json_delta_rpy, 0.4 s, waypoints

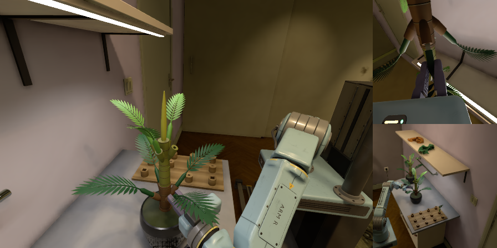R 539 446 980, 73 -67 10, 68 72 -12, 11. Base. Camera 470 763 1313, 13 -91 -38, -99 -15 3

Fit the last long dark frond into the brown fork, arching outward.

{"arm": {"position": {"x": 4.4, "y": -5.2, "z": -6.4}, "rotation": {"roll": 0.1, "pitch": 0.1, "yaw": 0.0}, "grip": 0.00}, "base": {"forward": 0.0, "left": -0.1, "turn_left": 0.0}}
